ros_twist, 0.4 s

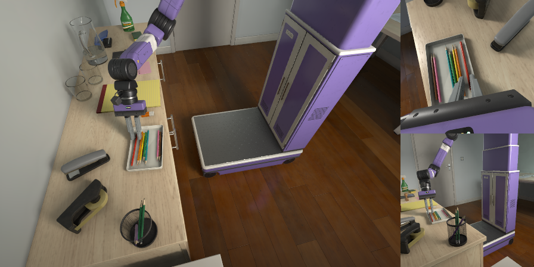R 680 360 24, 5 43 -90, 99 -13 0, 17. Camera 512 894 649, -11 -62 -78, -98 19 -1

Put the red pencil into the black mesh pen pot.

twist: {linear: {x: -0.003, y: -0.001, z: 0.004}, angular: {x: 0.00, y: 0.00, z: 0.00}}
gripper: {position: 0.017}
